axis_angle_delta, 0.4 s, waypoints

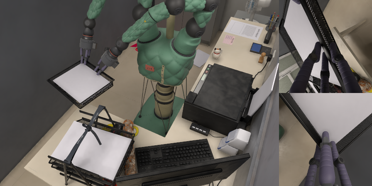R 411 -392 967, 54 4 -84, 83 -21 52, 22. L 443 -262 969, 42 -52 -74, -79 20 -58, 22. Camera 1233 501 1948, -57 -35 -75, -48 88 -4

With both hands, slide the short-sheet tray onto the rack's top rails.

right position: 13.9 -4.6 4.7; rotation: 0.51 0.23 0.83 2.1; gripper: 0.0
left position: 13.6 -4.5 5.0; rotation: 0.49 -0.59 0.64 2.0; gripper: 0.0
